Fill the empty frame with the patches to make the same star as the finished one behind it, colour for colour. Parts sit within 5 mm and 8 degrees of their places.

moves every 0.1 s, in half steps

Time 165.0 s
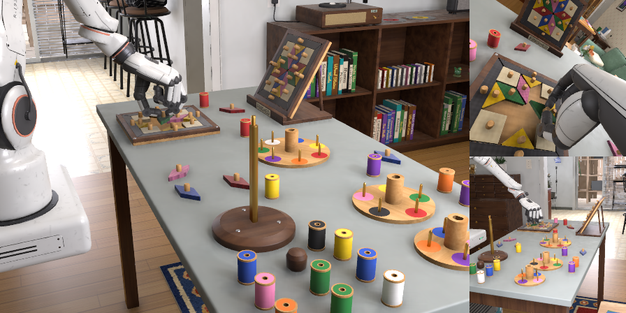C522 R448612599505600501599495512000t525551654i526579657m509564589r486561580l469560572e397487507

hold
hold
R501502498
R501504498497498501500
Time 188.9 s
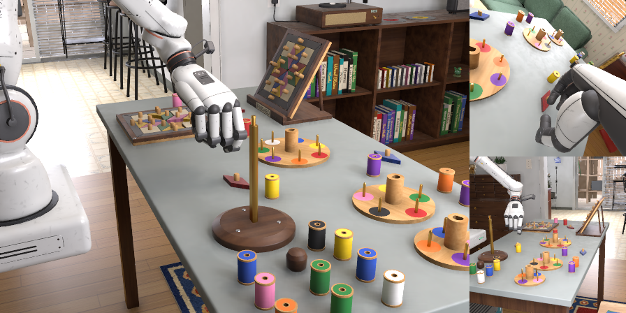C522 R487608525503600498569497427013t524542654i525591657m509562605r486557594l469556584e402483487

R542512429498512499500
R532520448499510497500
R519526469
R508524486
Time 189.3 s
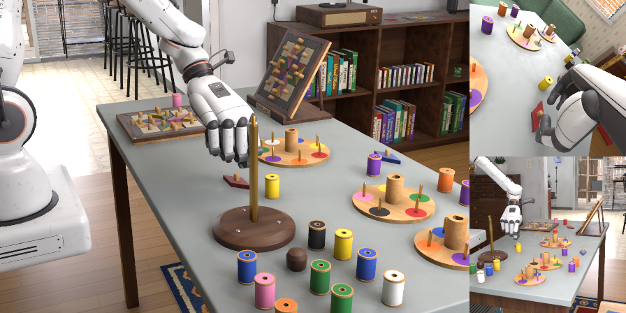C522 R496612511502600498562497422013t524542654i525591657m509562605r486557594l469556584e406483487

R502514496
R500504500498502499500
hold
R500498500
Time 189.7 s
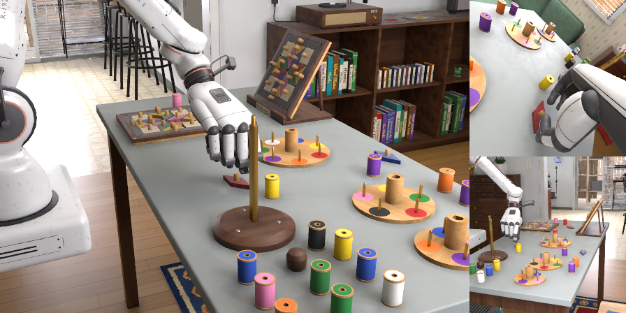C522 R496614510503600496561495421013t524542654i525591657m509562605r486557594l469556584e407484488

hold
hold
R500510500t500505500i500495500
R500520500
R501522498i501495500
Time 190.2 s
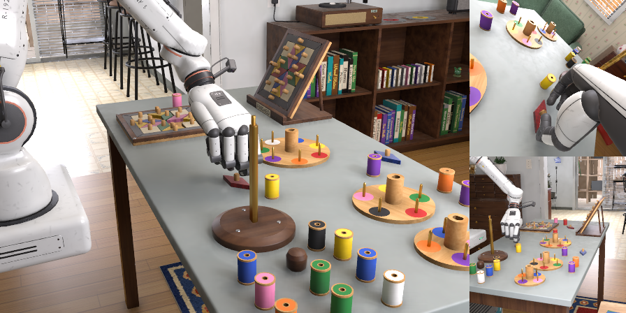C522 R496616511503600496561495421008t524546654i525588657m509562605r486557594l469556584e409484489

R501518498t500502500i501495500
R498514499t500502500i501495500
R498510499t500502500i500495500
Rt500503500i500495500
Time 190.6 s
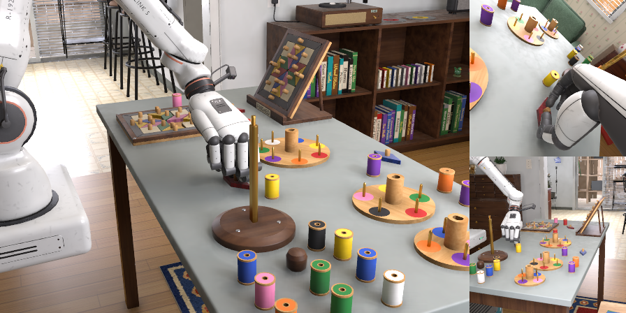C522 R496620511503600496561495421003t525548654i526583657m509562605r486557594l469556584e411485491

R501500498t500503500i500495500
Rt500504500i501495500
Rt500500499i500498499l501500500
Rt500503498i500497498m500500498r500500498l501500498
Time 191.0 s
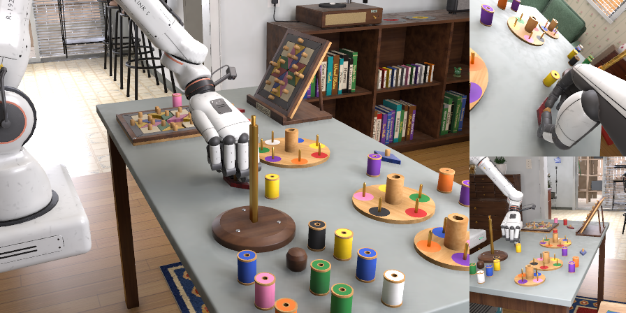C522 R496620511503600496561495421000t524549655i526579657m509562605r486557594l470556584e411485491

Rt501505497i501495496m500499495r500500496l501501496
R498496499r500500496
R498480499t501506498i501494498m500500495r500500496l501501496
R496462505m500500495r500500496l501501497
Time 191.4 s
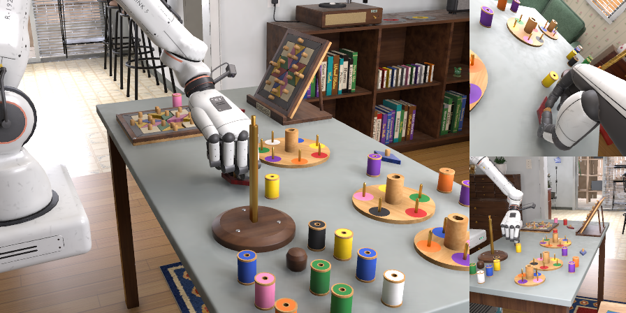C522 R496617511503600496561495421000t524550654i526579657m509562600r486557589l470557579e410485490

R489448521r500501496l501501497
R481446542i501495497m500500496r500501496l500501497
R472464562t501506498m500500496r500501496l500501497
R465484576
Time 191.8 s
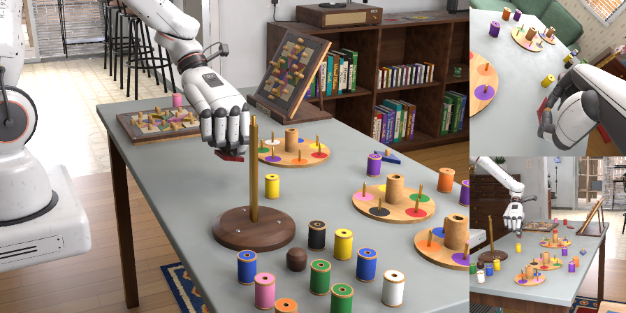C522 R491608521504600496561495421000t524550654i526578657m509562594r486558584l470558576e405483488

R460498587m500500496r500501496l500501497
R457502595
R457502595m500501497r500501497l500501498
R456502597502500501500
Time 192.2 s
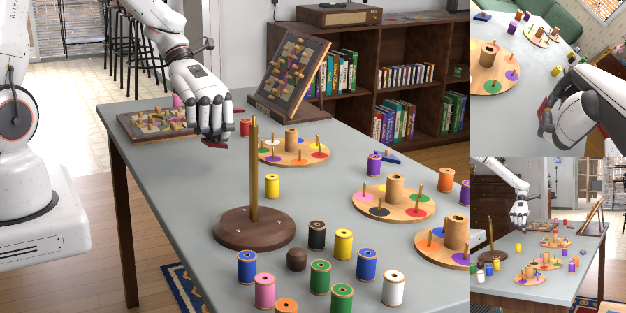C522 R482608541504600496561494421000t524551654i526579657m509562590r486559581l469559573e407485497

R455500594m500502498r499502498l500500499
R455500594501502503500
R456500597
R457502595
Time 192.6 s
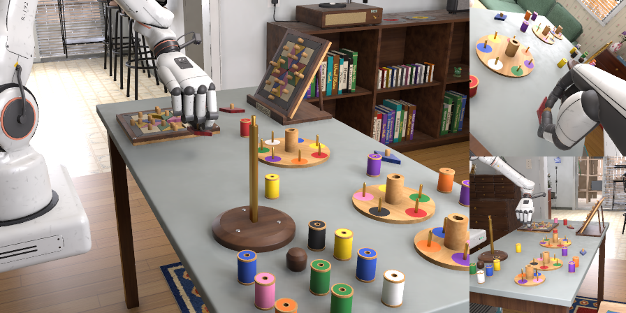C522 R473608562504600495560494420000t524551654i526579657m509564589r486560579l469559572e408489509

R457502595
R457500595504500502500
R458500593
R456500592
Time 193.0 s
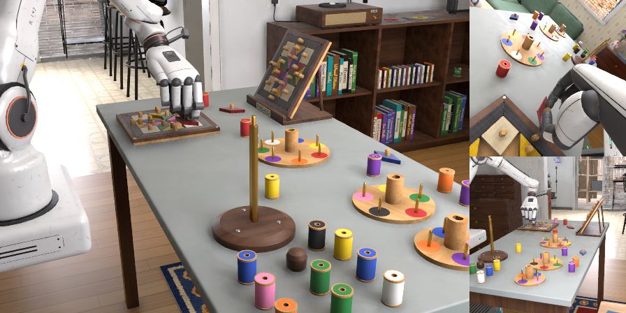C522 R463608582504600495560494420000t524551654i526579657m509564589r486560579l469559572e407496521

R456502592502500501500
R460502587
R470508568
R478516547
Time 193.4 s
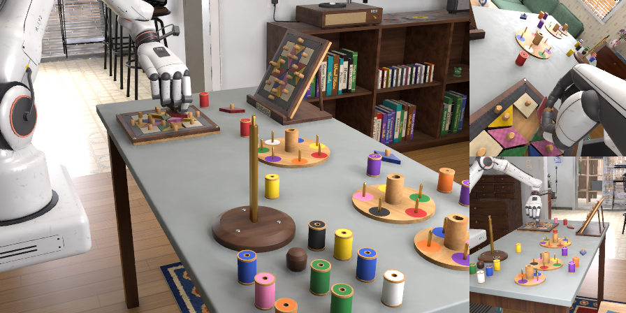C522 R456609599504600495560494420000t524551654i526579657m509564589r486560579l469559572e406504533

R488522525
R494522509
R498512499
R499504497
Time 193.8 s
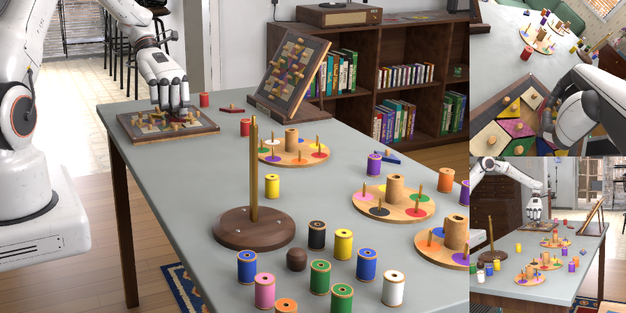C522 R455613602503600496560495420000t524551654i526579657m509564589r486560579l469559572e406507536

hold
hold
R501500498502510501500
R500504500500524500500
R500510500499526502500
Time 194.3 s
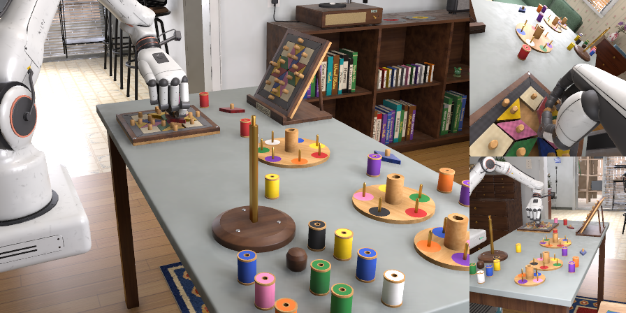C522 R455614602503600496553495415000t524551654i526579657m509564589r486560579l469559572e407509538

R501510498
R500508496
R499508497
R499508497
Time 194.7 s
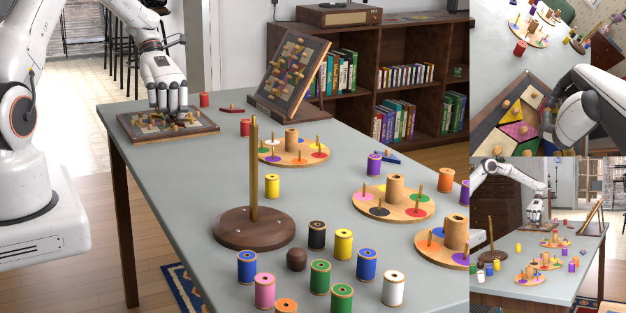C522 R455616602502600496548495412000t524551654i526579657m509564589r486560579l469559572e408511539

R500508496
R500506496
R500506496
R499504497
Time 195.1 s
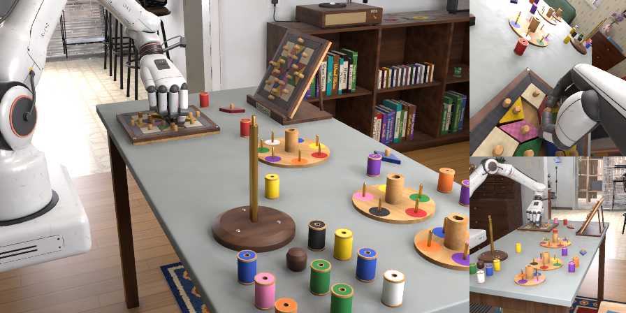C522 R455618601502600496548495412000t524551654i526579657m509564589r486560579l469559572e408512540

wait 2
Rt502504498i501496498
R499498497t500501499i500499499
Rt500499500i500501500
Rt500499500i500501500
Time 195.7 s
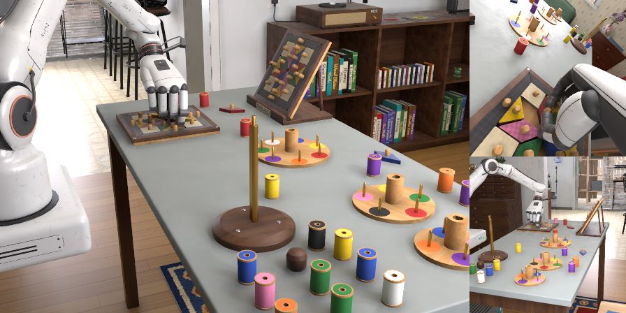C522 R454618601502600496548495412001t524550654i526579656m509564589r486560579l469559572e408512540

R501496498t500498500i500502500
R501492498t500497500i500502500
R501480498t500494501i499507500m500499503r500499502l500499502
R504464495t500493500i498510500m500499508r501496504
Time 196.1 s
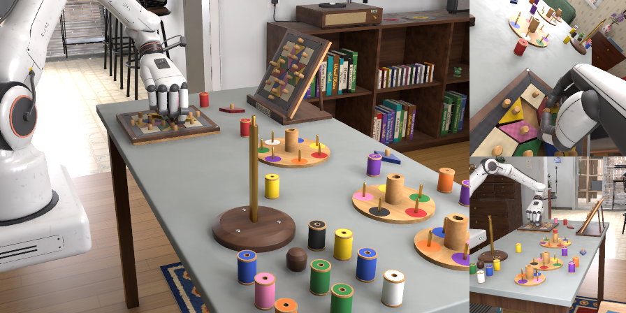C522 R455617601502600496548495412005t524546654i526583657m509564589r486560580l468559572e408511539

R518446488t500496500m500497511r500498509l501497507
R536438480500498500500m500498510r500499506l501499504
R554454473500496500500i500501500m499500508r500500504l501498508
R573478465500496500500r500500503l501499506
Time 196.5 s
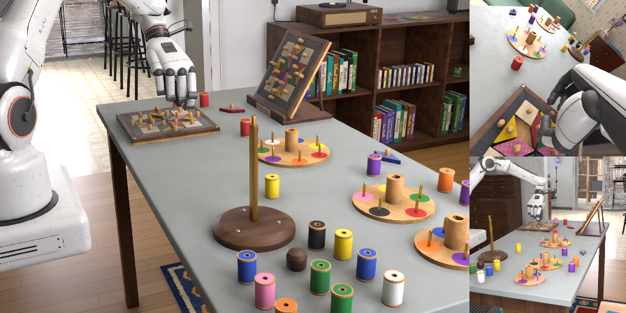C522 R460606599502600496549496413012t524542654i524591657m509561601r486558587l469557578e410506534

R584494459498494499500m500501503
R594496456499494497500m500500502r500500503
R596498455501494498500r500500503l501500501
R594500454501494498500r500500503
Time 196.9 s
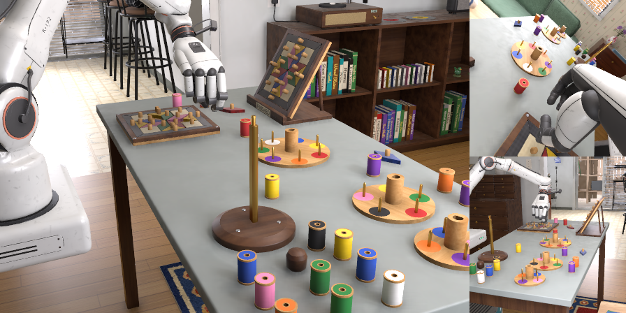C522 R482605589502600496553496415013t524542654i525591657m509561605r486557591l470555584e417505530

R595498452501494498500r500500503
R596496455501494498500
R596496455499494497500
R594498454499494497500
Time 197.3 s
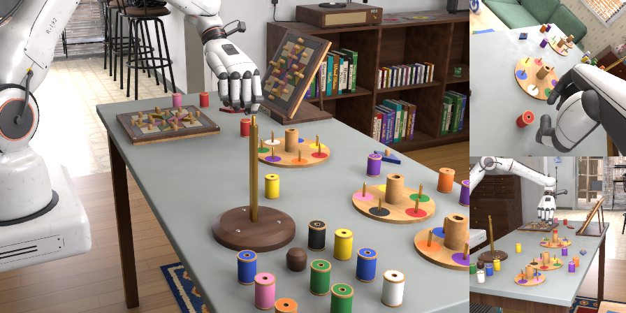C522 R503605580502600496557496418013t524542654i525591657m509561605r486557594l470555584e424505526

R595500452501494498500
R597498453501494498500
R596498455501494498500
R595498457502494496500
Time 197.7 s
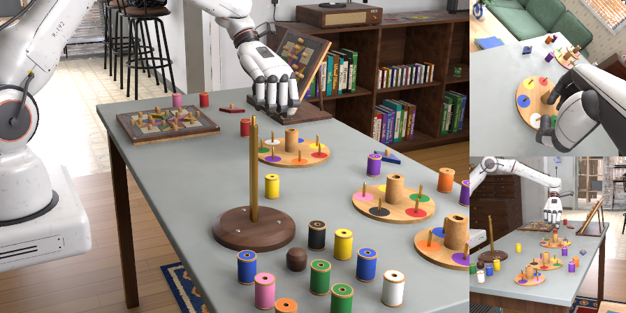C522 R524605570501600496561496421013t524542654i525591657m509561605r486557594l470555584e433508522

R596498455500492496500
R594498454500492496500
R596498455501494498500
R596498455501494498500
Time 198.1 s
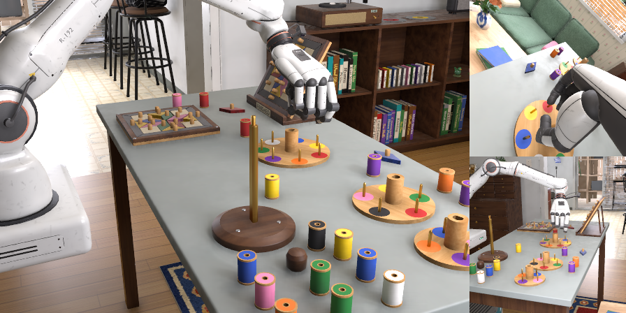C522 R545605560502600496565496424013t524542654i525591657m509561605r486557594l470555584e443513520

R596498455502494496500
R596498455502494496500
R596498455502494496500
R594500456502494496500
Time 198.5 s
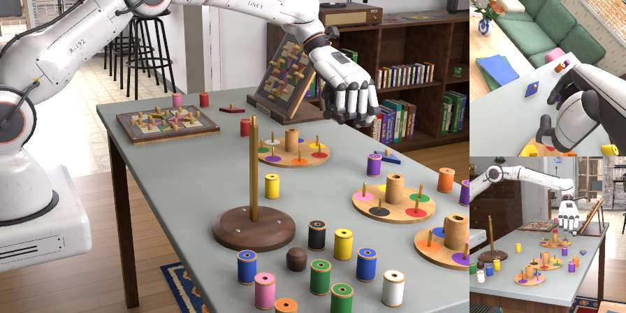C522 R566605551502600496568496427013t524542654i525591657m509561605r486557594l470555584e453523517

R588502460502494496500
R575508466499494497500
R556524475499496497500
R539540484502498496500
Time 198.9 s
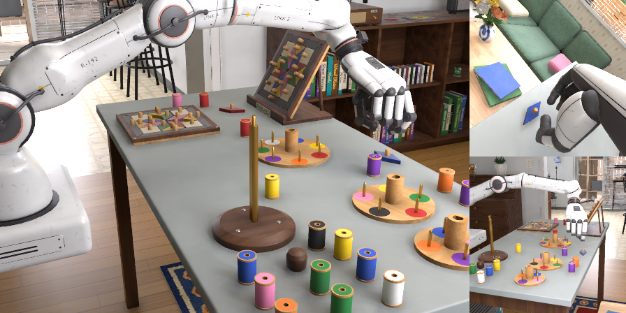C522 R582607543502600496571496429013t524542654i525591657m509561605r486557594l470555584e463537515

R522540494502498496500
R508528497
R500514500
hold
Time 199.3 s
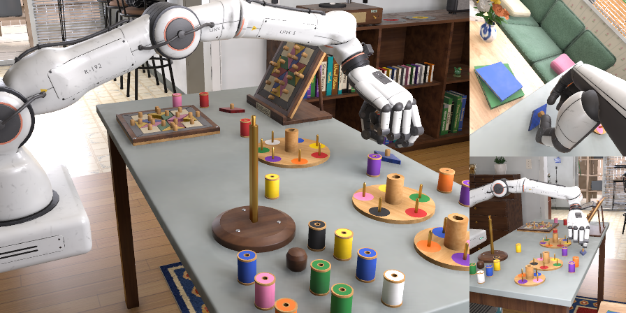C522 R585614542503600496571495430013t524542654i525591657m509561605r486557594l470555584e465541515

hold
hold
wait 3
R498496499
hold
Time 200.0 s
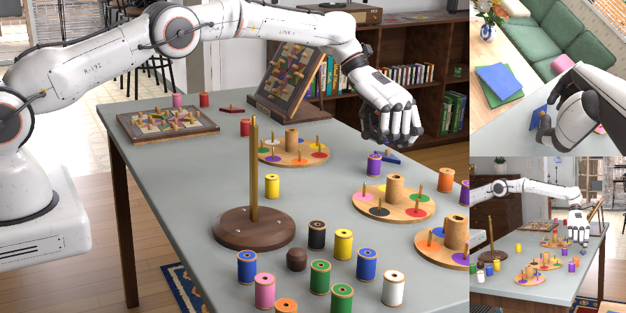C522 R585614542504600497571495430013t524542654i525591657m509561605r486557594l470555584e464540515

hold
hold
R497508497t500502500i500497500
R497520497t500505500i500495500
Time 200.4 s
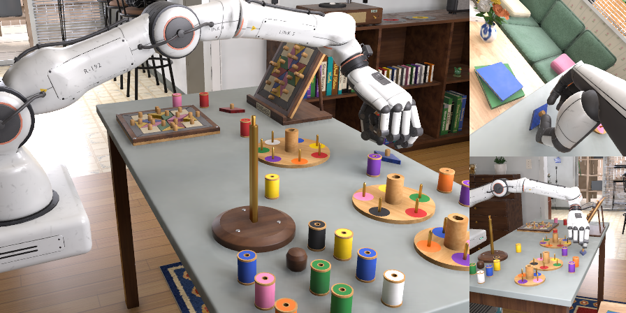C522 R585615542504600497571495430011t524543654i525590657m509561605r486557594l470555584e464540515

R499524497
R498520499i500495500
R498514499t500502501i501495500
R498508499t500502500i501494499
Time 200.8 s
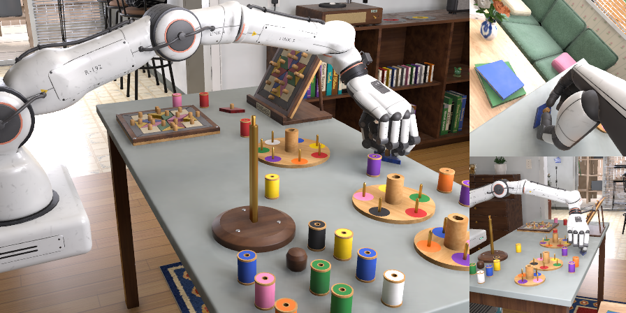C522 R585620542504600497571495430004t524548655i525585657m509561605r486557594l470555584e465542515

Rt500503500i501494500
Rt500504500i500495500
Ri500495500
Rt500499499i500499499
Rt501501498i501497498m500500499r500500499l500500499
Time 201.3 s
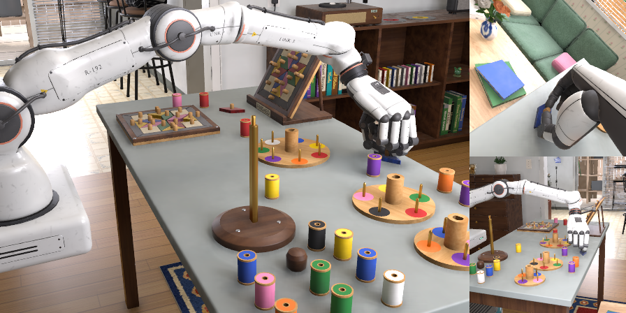C522 R585620542504600497571495430000t524550655i526580658m509561605r486557594l470555584e465542515

Rt501504498i501495497m500500496r500500496l500500496
R497496497t501506498m500500495l501500496
R496478498m500500495r500500496l501501496
R494454500t500506498i501494498m500500495r500500496l501501496
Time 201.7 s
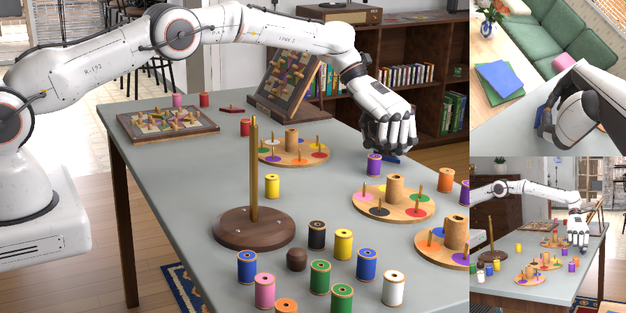C522 R584619542504600497571495430000t525551654i526579656m509561600r486557590l470556580e464541515

R478432511500496500500m500500496r500500496
R459428520500490500500m500500496r500501496l500501497
R437446533500486500500m500500496r499501496l500501497
R421474539500484500500
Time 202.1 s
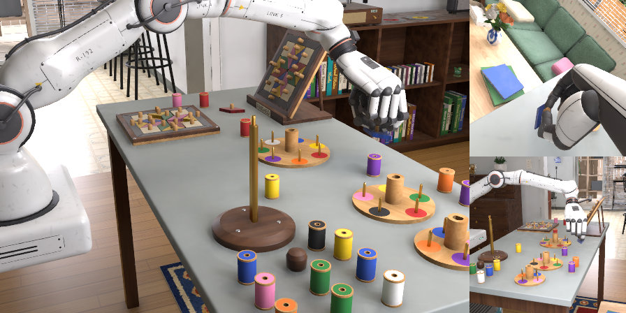C522 R577605547505600497576495435000t524551654i526579657m509562595r486558585l470557576e457526514

R410494545499480502500m500500496r499501496l500501497
R402496551499478502500
R399496552500478500500m500501497l500501498
R400498550502478501500m500502498r500502498l500501499
